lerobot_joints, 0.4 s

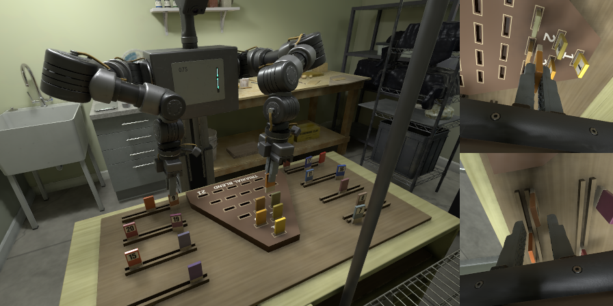R joints 104 26 -118 130 -72 -3 -82, 401 -226 101, 0 -12 -99, 100 3 0, 29. L joints 103 5 -108 76 -70 19 72, 583 41 167, 0 -12 -99, 100 -2 0, 7. Torso joints 851. Base. Camera 1085 -324 571, -80 38 -46, 44 90 -4
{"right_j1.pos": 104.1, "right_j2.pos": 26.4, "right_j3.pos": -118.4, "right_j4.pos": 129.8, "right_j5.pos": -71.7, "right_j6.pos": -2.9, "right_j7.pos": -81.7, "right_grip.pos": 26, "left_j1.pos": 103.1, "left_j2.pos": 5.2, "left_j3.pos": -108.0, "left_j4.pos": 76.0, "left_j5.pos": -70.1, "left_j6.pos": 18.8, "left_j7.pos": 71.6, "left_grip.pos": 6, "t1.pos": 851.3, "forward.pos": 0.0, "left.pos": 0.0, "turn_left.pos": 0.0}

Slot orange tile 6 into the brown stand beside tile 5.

{"right_j1.pos": 104.0, "right_j2.pos": 25.9, "right_j3.pos": -118.4, "right_j4.pos": 129.7, "right_j5.pos": -71.9, "right_j6.pos": -3.0, "right_j7.pos": -81.4, "right_grip.pos": 26, "left_j1.pos": 100.6, "left_j2.pos": -5.7, "left_j3.pos": -109.3, "left_j4.pos": 67.6, "left_j5.pos": -68.2, "left_j6.pos": 19.4, "left_j7.pos": 73.9, "left_grip.pos": 4, "t1.pos": 851.6, "forward.pos": 0.0, "left.pos": 0.0, "turn_left.pos": 0.0}
